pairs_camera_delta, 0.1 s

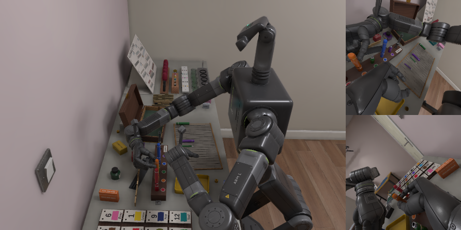R -74 205 1231, 86 37 -36, -51 50 -70, 1, tips 16 35 124, 17 58 125, 6 45 62, -10 43 56, -22 42 51. L 84 172 1264, 72 19 67, 68 -1 -73, 11, tips 15 -28 125, 16 -65 126, 7 -44 74, -10 -40 66, -21 -39 60. Base. Camera 980, 2 -83 -56

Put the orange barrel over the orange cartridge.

R: position x=+0 y=+0 z=+0 grip=-1 thumb thumb_x=+0 thumb_y=-1 thumb_z=+0 index index_x=+0 index_y=+0 index_z=+0 middle middle_x=+0 middle_y=-1 middle_z=+1 ring ring_x=+0 ring_y=+0 ring_z=+0 little little_x=+0 little_y=+0 little_z=+0 | L: position x=+0 y=+0 z=+0 rotation rx=-0.1 ry=+0.0 rz=+0.0 thumb thumb_x=+0 thumb_y=+0 thumb_z=+0 index index_x=+0 index_y=+0 index_z=+0 middle middle_x=+0 middle_y=+0 middle_z=+0 ring ring_x=+0 ring_y=+0 ring_z=+0 little little_x=+1 little_y=+0 little_z=+0
